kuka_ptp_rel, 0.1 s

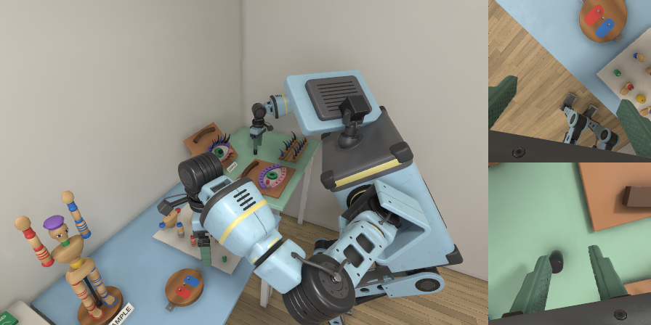R joints -24 121 52 88 106 -79 -142, 556 -434 820, 0 0 -100, 26 97 0, 42. L joints 150 64 -86 91 -79 114 -130, 501 427 998, 1 0 -100, 34 -94 0, 110. Torso joints 263. Base. Camera 299 818 1492, 22 -82 -53, -97 -26 -1

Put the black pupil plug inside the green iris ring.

R: PTP_REL {A1 -1.08, A2 0.44, A3 -0.02, A4 -2.38, A5 0.33, A6 0.42, A7 -2.67}
